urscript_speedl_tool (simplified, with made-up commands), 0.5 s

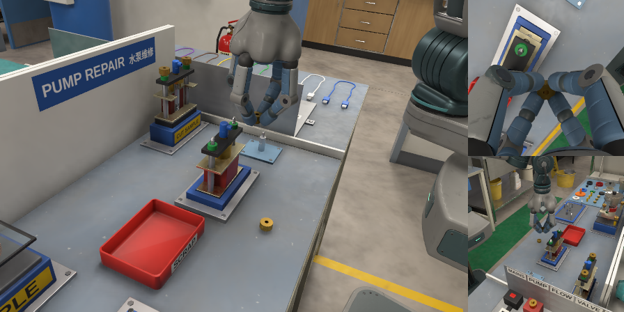R 57 246 526, 0 100 0, 77 1 -63, 14, tips 0 -16 157, 17 0 156, 0 17 157, -17 0 157. Camera 408, 4 54 84, 100 -7 0

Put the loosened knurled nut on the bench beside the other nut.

speedl(in_tool([-0.003, 0.112, 0.131, -0.01, 0.01, 2.11]), a=5)
rq_move(255)
set_thumb([0.000, 0.005, -0.003])
set_index([-0.007, 0.000, -0.005])
set_middle([0.000, -0.008, -0.005])
set_ring([0.009, 0.000, -0.005])
